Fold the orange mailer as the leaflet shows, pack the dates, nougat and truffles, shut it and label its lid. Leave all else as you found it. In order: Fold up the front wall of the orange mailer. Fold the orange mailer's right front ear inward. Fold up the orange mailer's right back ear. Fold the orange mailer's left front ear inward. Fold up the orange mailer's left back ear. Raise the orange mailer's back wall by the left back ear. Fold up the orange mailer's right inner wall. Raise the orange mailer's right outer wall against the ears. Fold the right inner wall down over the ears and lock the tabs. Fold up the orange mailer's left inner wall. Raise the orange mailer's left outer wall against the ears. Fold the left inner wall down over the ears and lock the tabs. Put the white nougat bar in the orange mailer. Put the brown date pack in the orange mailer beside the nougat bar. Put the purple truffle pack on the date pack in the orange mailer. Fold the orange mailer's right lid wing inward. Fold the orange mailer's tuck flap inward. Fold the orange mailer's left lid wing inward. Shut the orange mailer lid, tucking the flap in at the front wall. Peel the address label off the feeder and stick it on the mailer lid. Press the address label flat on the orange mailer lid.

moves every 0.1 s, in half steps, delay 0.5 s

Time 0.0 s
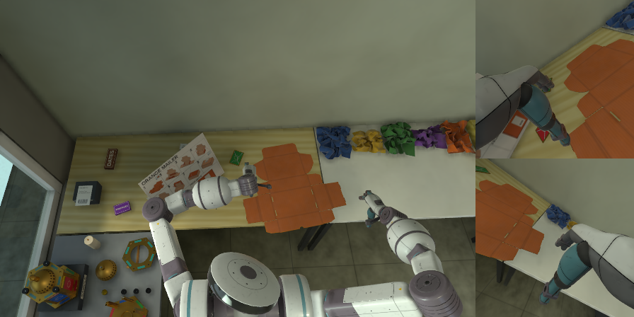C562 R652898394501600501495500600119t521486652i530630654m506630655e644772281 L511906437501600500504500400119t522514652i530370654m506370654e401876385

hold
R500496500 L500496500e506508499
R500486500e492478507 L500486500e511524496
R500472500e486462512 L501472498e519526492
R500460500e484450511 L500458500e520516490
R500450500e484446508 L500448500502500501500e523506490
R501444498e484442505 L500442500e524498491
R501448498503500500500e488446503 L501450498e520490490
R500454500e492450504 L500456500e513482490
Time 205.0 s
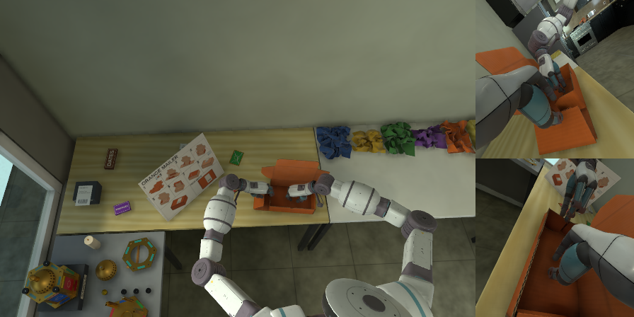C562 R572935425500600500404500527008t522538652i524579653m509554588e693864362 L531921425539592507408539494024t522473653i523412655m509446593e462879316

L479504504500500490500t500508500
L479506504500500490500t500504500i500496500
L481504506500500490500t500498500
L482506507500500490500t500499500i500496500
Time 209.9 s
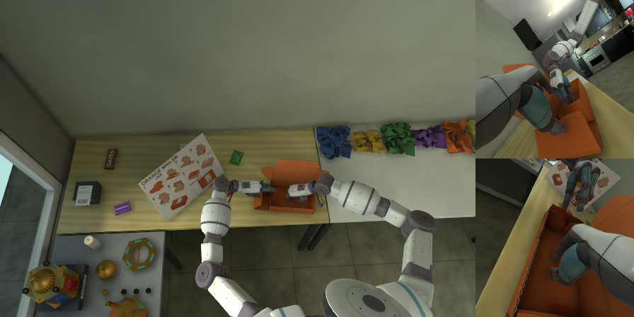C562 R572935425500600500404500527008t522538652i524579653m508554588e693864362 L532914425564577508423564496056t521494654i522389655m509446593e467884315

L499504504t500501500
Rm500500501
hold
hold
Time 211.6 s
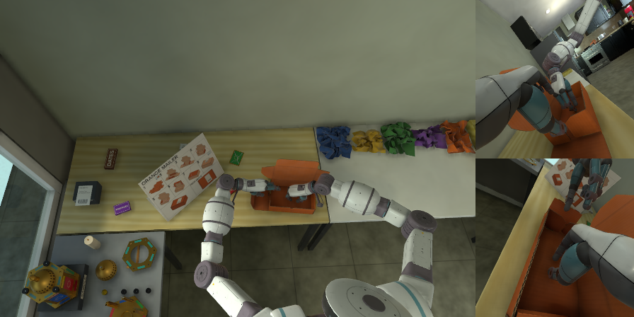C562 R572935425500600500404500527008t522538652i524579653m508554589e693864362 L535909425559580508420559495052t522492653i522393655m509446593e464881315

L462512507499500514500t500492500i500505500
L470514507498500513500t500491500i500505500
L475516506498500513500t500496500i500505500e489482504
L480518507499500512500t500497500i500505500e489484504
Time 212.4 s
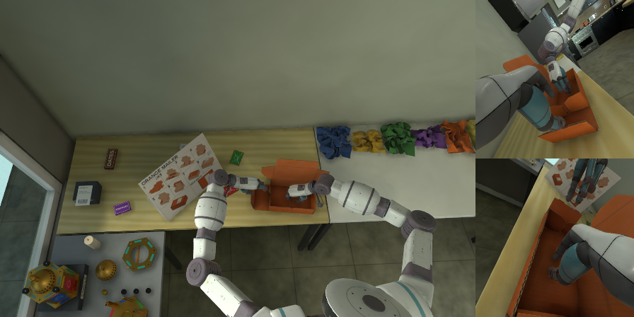C562 R572935425500600500404500527008t522538652i524579653m508554589e693864362 L519911426540591507409540494034t522479654i522404655m508446593e458873317

L498522503500502510500t499499501i500503501
L498520503500504510500t500493500i501508500
L498520503500504507500t500494500i500506500
L499520502500504507500t500495500i500505500
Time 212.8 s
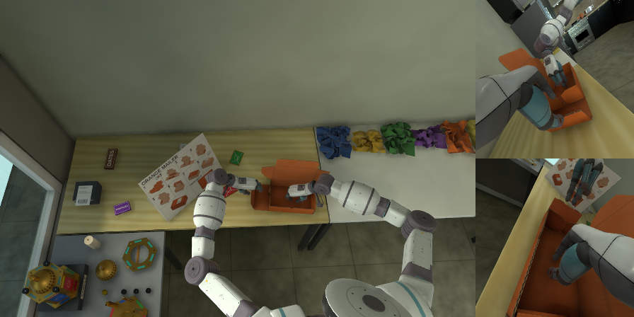C562 R572935425500600500404500527008t522538652i524579653m508554589e693864362 L516914427533594506406533493021t522471652i523414654m509446591e457871317

L499520502498504509500t500496500i500503500
L499518502498504509500t500496500
L499520502500504507500t500492498i501509498m500500499
L499522502500504507500t500499500i500501500m500499500
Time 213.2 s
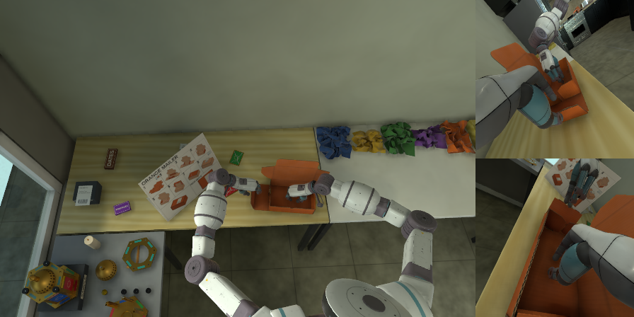C562 R572935425500600500404500527008t522538652i524579653m508554589e693864362 L515918427526596505404527495016t521469653i523418655m509446593e457871318

L499522502498504509500t500499500i500498500
L499518502498504509500t500502501m500500501
L500514503
hold
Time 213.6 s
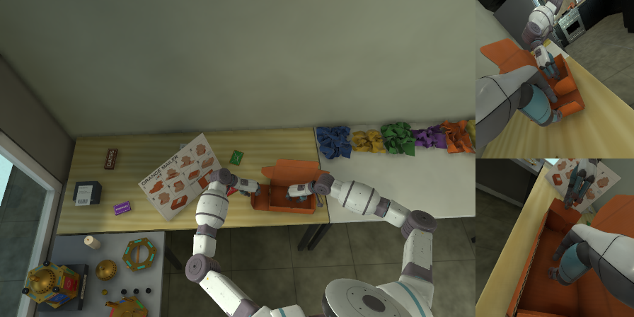C562 R572935425500600500404500527008t522538652i524579653m508554589e693864362 L515921426521598504402521498010t522464653i523422655m509446593e458870319

hold
Lt500497500
Lt500494500i500503501
Lt500494500
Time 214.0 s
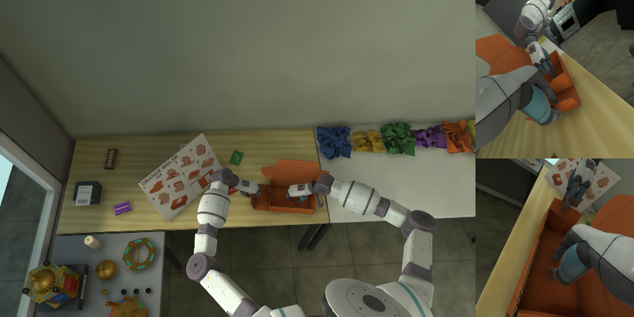C562 R572935425500600500404500527008t522538652i524579653m508554589e693864362 L514925426516599504401516500008t521462653i524422654m509445593e459870320

Lt500494500i500505500
Lt500495500i501507500
Lt500495500i501507500
Lt500495500i501506500
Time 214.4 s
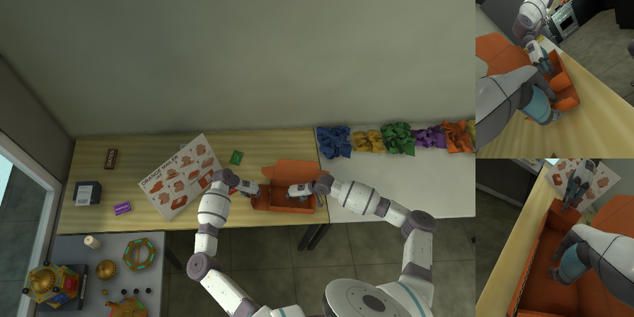C562 R572935425500600500404500527008t522538652i524579653m508554589e693864362 L514925426516599504401516500006t522460654i524422655m509446593e459870320

Lt500495500i501507500
Lt500493497i501508497m500500499
Lt502482492i503519492m500500496
Lt503472487i505528486
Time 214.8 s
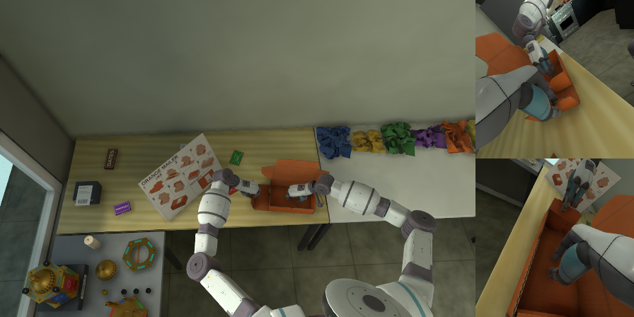C562 R572935425500600500404500527008t522538652i524579653m508554589e693864362 L514925426516599504401516500000t522454654i524429656m509446593e459870320

Lt503472487m500500496
Lt503472488i505527487m500500496
Lm500500496
Lm500500496
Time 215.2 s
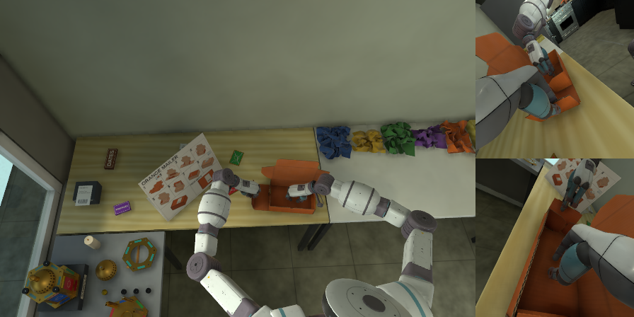C562 R572935425500600500404500527008t522538652i524579653m508554589e693864362 L514925426516599504401516500000t522451653i525433655m509446592e459870320

Lm500500496
hold
L500500503m500500496
L508488503500500507500
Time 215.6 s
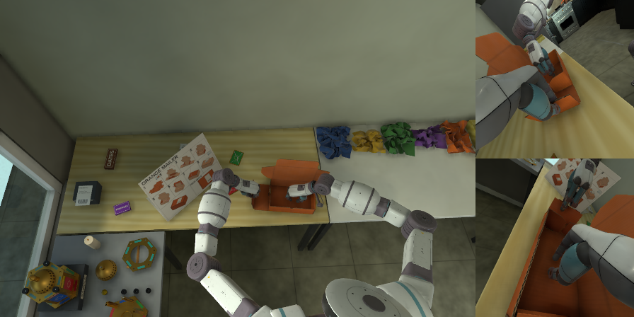C562 R572935425500600500404500527008t522538652i524579653m508554589e693864362 L514925426516599504401516500000t522450653i526434655m509446586e459870320

L516472502499500514500
L524464501500500517500t504472488m500499498e489470512
L526464502500500517500
L529468501500500517500
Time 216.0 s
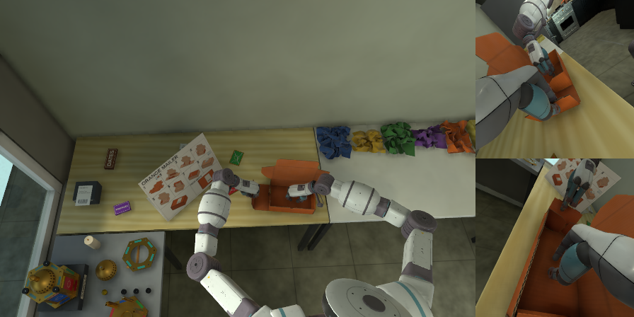C562 R572935425500600500404500527008t522538652i524579653m508554589e693864362 L515925426516599504401516500000t522450653i526434655m509446582e459870320

L533468499500500517500
L537470500498500516500
L537474500498500516500
L540480500498500516500
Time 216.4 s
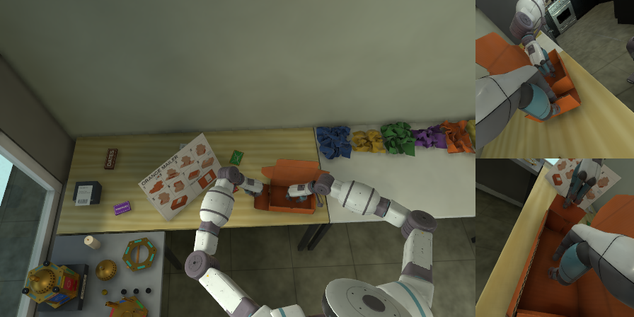C562 R572935425500600500404500527008t522538652i524579653m508554589e693864362 L518918425505600504400505500000t522450653i526434655m509445579e457865322

L542482501500500517500
L546484499499500514500
L543488499499500514500
L526494502
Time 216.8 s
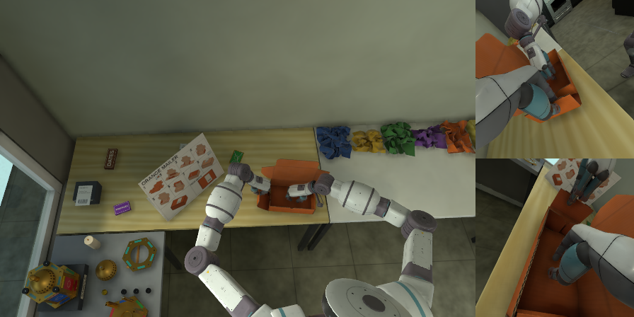C562 R572935425500600500404500527008t522538652i524579653m508554589e693864362 L525912425492600504400492499000t522450652i526434655m509445579e458861326

L510500503
hold
hold
hold
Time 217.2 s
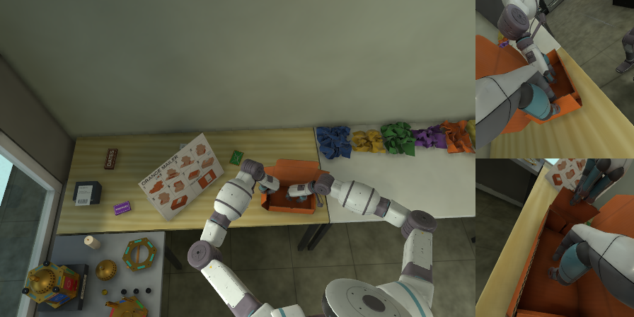C562 R572935425500600500404500527008t522538652i524579653m508554589e693864362 L533908424481598504402481499000t522450652i526433655m509445579e462858331

L484510505499500494500
L468516506500500487500
L458522506499502482500
L460526507497502480500e482514477
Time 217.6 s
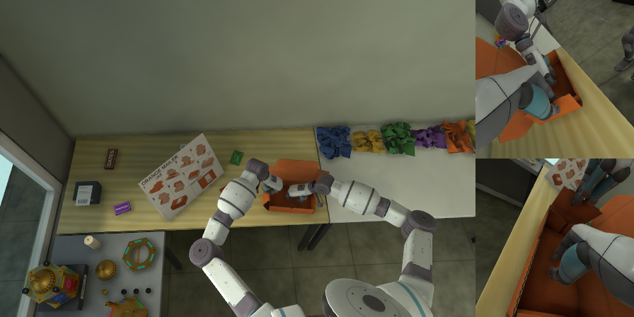C562 R572935425500600500404500527008t522538652i524578653m508554589e693864362 L535908424480598504402480499000t522450652i526433655m509445579e462858332

L461526506498500479500e484514475
L465528507500500480500t503479492i503521491
L478520506500500487500t501493498i501507498
L490512503t500501500i501500500
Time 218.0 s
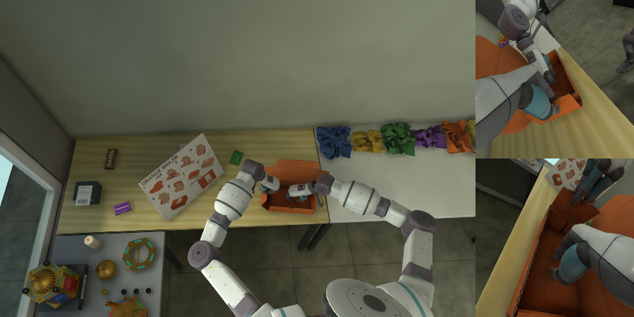C562 R572935425500600500404500527008t522538652i524579653m508554589e693864362 L530910424487599504401487499000t522450652i526433655m509445579e460860328

Li501500500
Lt500501500i500500499
Li500500499
Lt501502499i500498499
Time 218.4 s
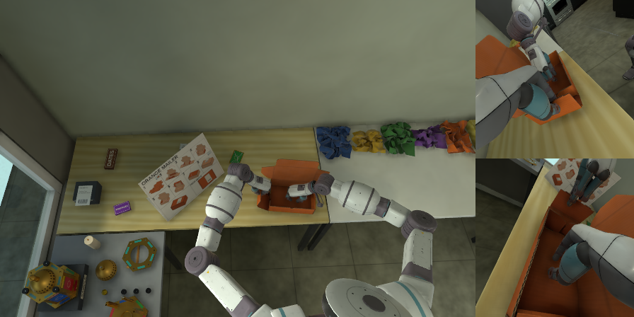C562 R572935425500600500404500527008t522538652i524579653m508554589e693864362 L523914425500600504400500500000t522450653i525433655m509445579e458863324

Lt501503500i500497500
Lt501504500
Lt500502500
L499504504500500497500t499502500i499498500m500500502
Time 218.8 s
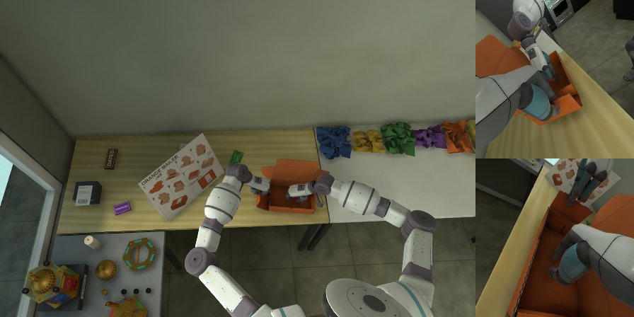C562 R572935425500600500404500527008t522538652i524579653m508554589e693864362 L523914425500600504400500500000t521452653i525431655m509445579e458863324

L498504506500498493500t499505500i498494500m500501507
L495504506500496487500t499509500i498491500m500500507
L495504506499496484500t500511500i498490500m500503506
L495504506500496483500i499493500m500500506
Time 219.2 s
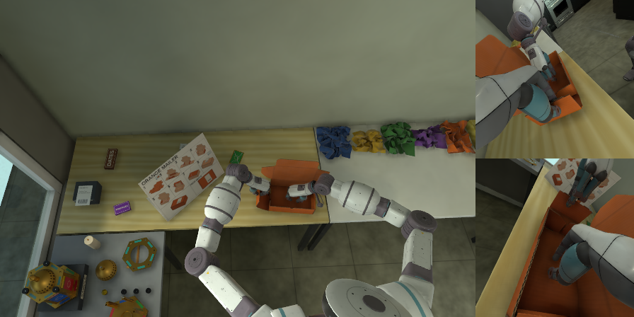C562 R572935425500600500404500527008t522538652i524579653m508554589e693864362 L523914425500600504400500500000t522456653i526428655m509445579e458863324

L496504505500494483500t500505501m500500506
L494504505500494483500
L495504506500494483500m500500503
L495506506500496483500t500501500i499499500m500500502
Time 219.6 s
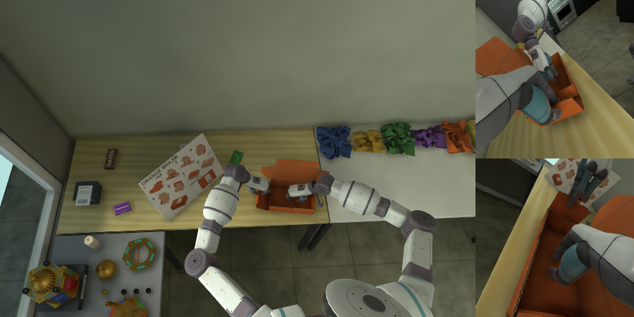C562 R572935425500600500404500527008t522538652i524579653m508554589e693864362 L523914425507600504400508498011t521464653i523420655m509446586e457865322

L495504506501498486500t500504500i499495500
L495504504501498486500t500508500i499492500
L494504505501500486500t500510500i499490500
L494506505501500486500t500508500
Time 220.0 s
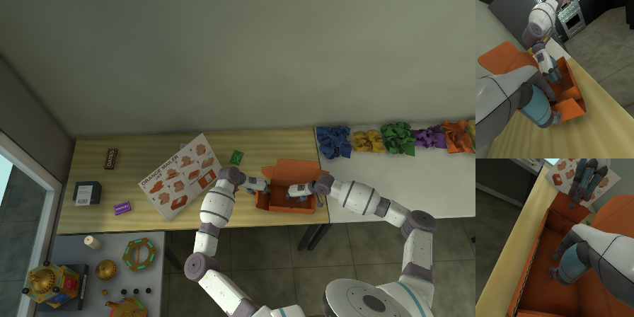C562 R572935425500600500404500527008t522538652i524579653m508554589e693864362 L523914425520598505402520494017t521469654i523416655m509446592e457869319

L496506505502500484500
L495506504500500483500i500498500
L495504504499502484500
L494504505501502486500
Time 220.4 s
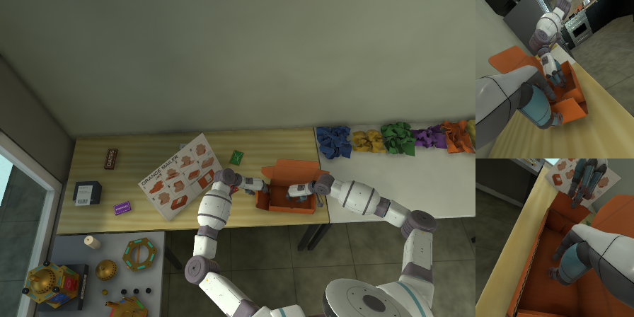C562 R572935425500600500404500527008t522538652i524579653m508554589e693864362 L522914426530595506405530493028t521476653i522408655m509446593e457872317

L496506505501500486500t501504500i500497500
L496508505501500486500t501507500i500493500e502508497
L496506505500500487500t500510500i500490500e503506500
L496506505500500490500t500508500i500492500
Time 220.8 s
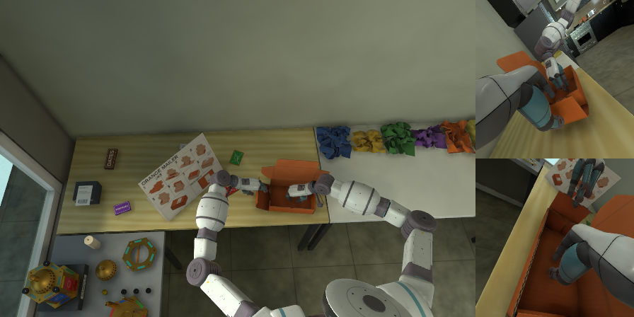C562 R572935425500600500404500527008t522538652i524579653m508554589e693864362 L521913426541591507409541494035t521480653i522404655m509446593e459875316

L498506503501500488500
L498508503501500488500
L496508505500500487500
L496508505500502487500t500502500i500498500
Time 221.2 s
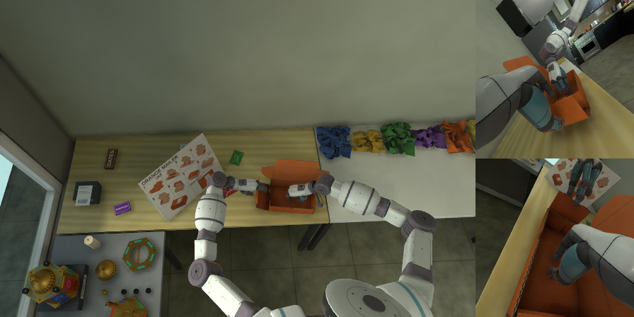C562 R572935425500600500404500527008t522538652i524579653m508554589e693864362 L521914426550587507414550494044t522486653i522397655m509446593e460877316

L498510503500502490500t500505500i500495500
L499510504500500490500t500508500i500492500
L502514504500500490500t500508500i500493500
L502518504500500490500
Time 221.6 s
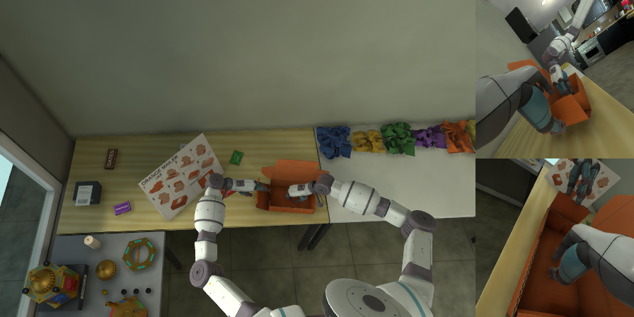C562 R572935425500600500404500527008t522538652i524579653m508554589e693864362 L521914426557582508418557495051t522491654i521393655m509446593e462879316

L502520504500500493500
L502520504500500493500
L503520502500500493500
L505520504499500492500
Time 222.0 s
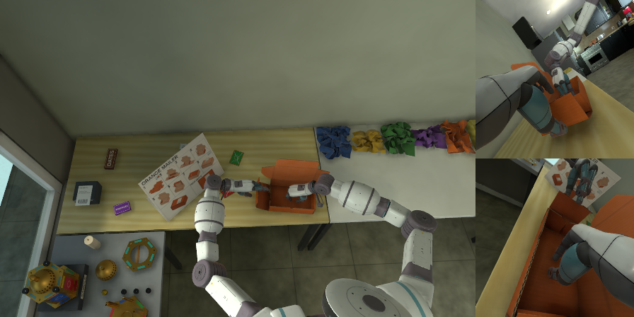C562 R572935425500600500404500527008t522538652i524579653m508554589e693864362 L521915426563577508423564495062t522498654i521386655m509446593e465881316

L502514504499500494500
hold
hold
hold
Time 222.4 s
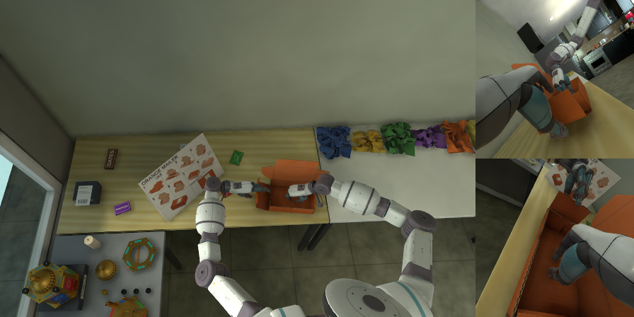C562 R572935425500600500404500527008t522538652i524579653m508554589e693864362 L522918426567573508427568496065t522501654i521384655m509446593e467883316

L505518506
L515530506
L528528506
L535510503
L534492501e496502495
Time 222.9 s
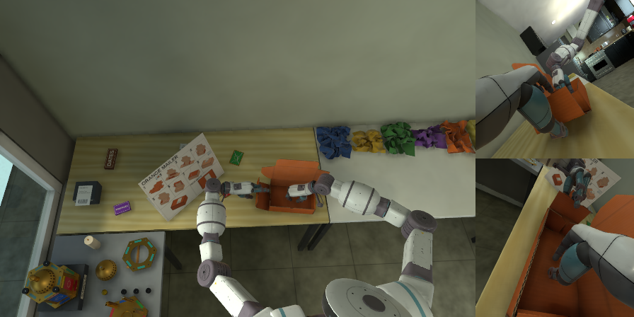C562 R572935425500600500404500527008t522538652i524579653m508554589e693864362 L522919426569572508428570496065t522501654i521384655m509446593e469884317

L528482499500500500500i500501500
L524474501501500498500t500499500
L524476501501500496500t500491501i500508501m500500497
L523478502500500493500t500482501i501517501m500501496
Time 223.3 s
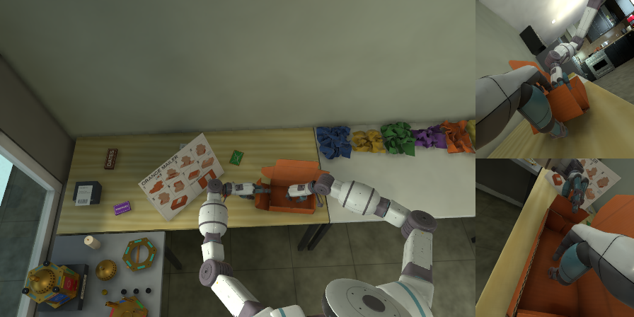C562 R572935425500600500404500527008t522538652i524579653m508554589e693864362 L526923427569572508428570496065t522501654i521384655m509446593e472886317

L522482501t500479501i501520501
L522488501499500494500t501476499i502521499m500500496
L519492502499500494500t502475499i502520499m500500496
L517496500499500494500m500500496
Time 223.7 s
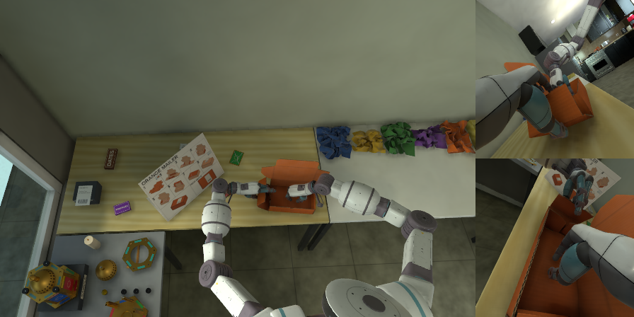C562 R572935425500600500404500527008t522538652i524579653m508554589e693864362 L532918426569571509429570496065t521501653i521385655m509446593e470886316

L516498502501500496500t502470496i502524496m500500496
L517502500i502523496m500500496
L517502500m500500496
Ri499504501 Lt503472498i502520498m500500497
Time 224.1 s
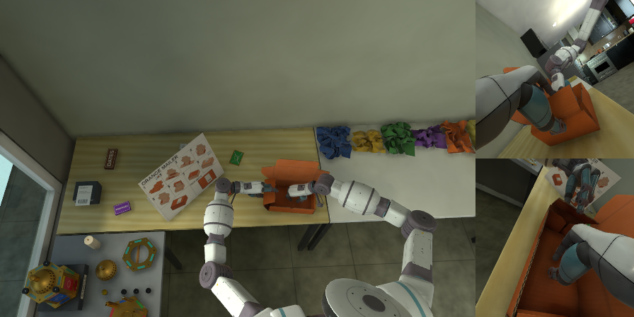C562 R572935425500600500404500527008t522538652i524578653m508554589e693864362 L537915425572569509431572496049t521492654i522398656m509446588e471888315

Lt503478499i501514499m500499497
Lt503484500i501508500
Lt502488500i500505499m500498498
Ri500503501 Lt502489500i500505499
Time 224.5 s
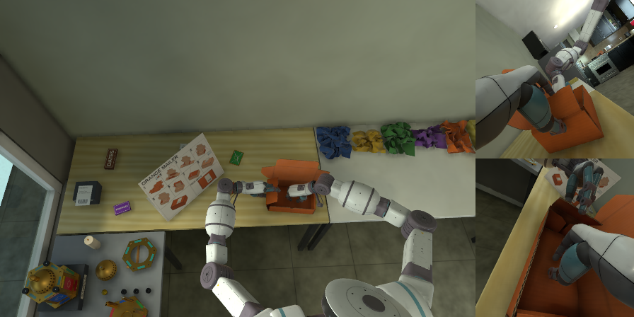C562 R572935425500600500404500527008t522538652i524578653m508554589e693864362 L539914425573568509432573497050t520493654i522399655m509446583e472889314

Rm500500499 Lt503484500i501510499m500499500
Lt502485500i501510500
Lt502484500i501512500
Ri499503501m500500499 L502504504t501494500i500505500
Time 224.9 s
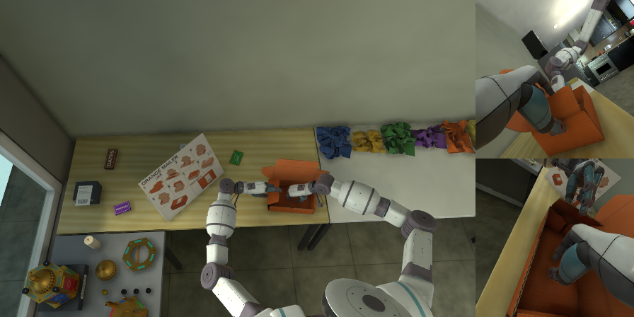C562 R572935425500600500404500527008t522538652i524579653m508554589e693864362 L540913425573568509432573497051t521493654i522397655m509445579e472889314

L505500504500500497500t500501500i500499500
L505498504
L504498505t500500501i500498500
L502498504500500497500t500499500i500498500
L502498504t500501500i500497500
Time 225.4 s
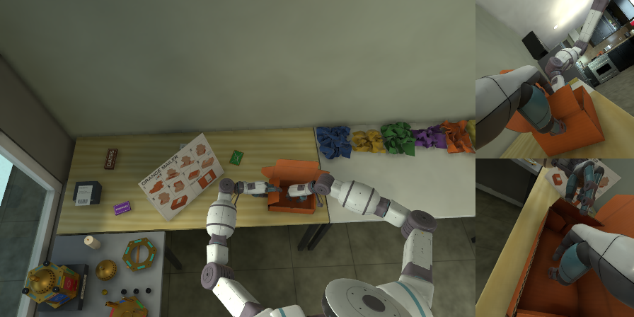C562 R572935425500600500404500527008t522538652i524579653m508554588e693864362 L540913425573568509432574497052t521493653i521396655m509444579e472889315

L504498505t500504500i500493500m500501502
L504496505498500499500t501504500i500492500m500501507
Lt501503500m500500507
Lm500500507
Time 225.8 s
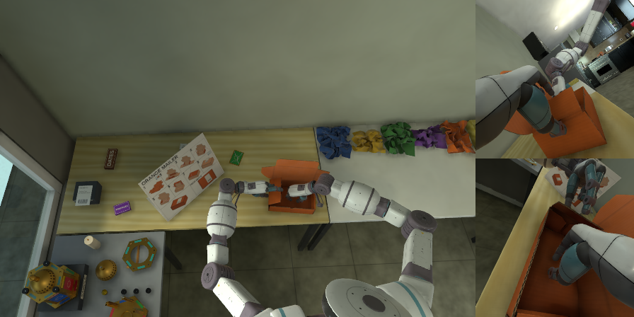C562 R572935425500600500404500527008t522538652i524579653m508554588e693864362 L541912425574567509433575497057t521497654i521395655m509444579e473889315

Rm500500501 Lm500500507
Lt501499500m500501506
Lt501500500m500501504
Li500503500m500500502
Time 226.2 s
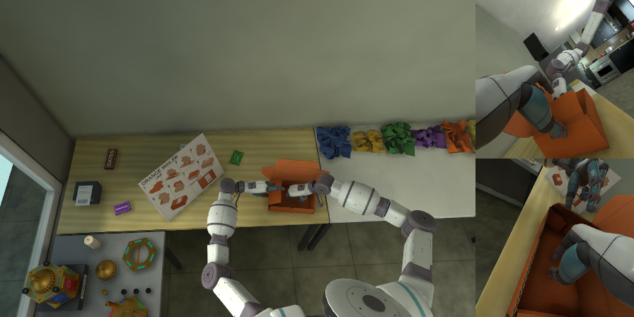C562 R572935425500600500404500527008t522538652i524579653m508554588e693864362 L542911425575566509434575497066t521502653i521387655m509445585e473889315

L498508503i500506499
L498508503500500497500i500509499
L495510504i500510500
hold
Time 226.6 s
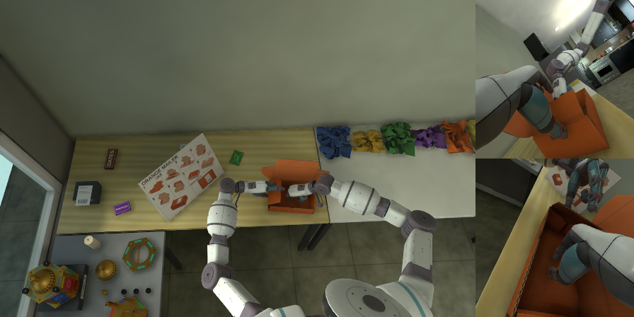C562 R572935425500600500404500527008t522538652i524579653m508554588e693864362 L542911425575566509434575497067t521503653i521386655m509446592e473889315

L496510505i500506500
L498508503i500505500
L496508502t500497501i500501500
L496508502t500492501i500504500m500500498
